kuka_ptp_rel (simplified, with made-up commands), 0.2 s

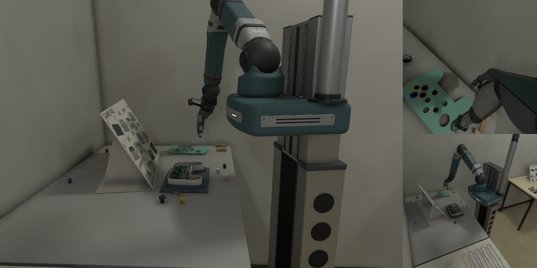R joints 77 46 116 -14 16, 197 -493 867, 15 11 -98, 0 -99 -11, 60, tips 15 -5 124, 15 98 126, 6 43 74. Torso joints 717. Base. Camera 312 833 1178, -9 -97 -23, -100 9 -1

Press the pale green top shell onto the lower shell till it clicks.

PTP_REL {A1 -2.18, A2 1.13, A3 3.41, A4 -9.10, A5 7.68}
GRIP(59.9)
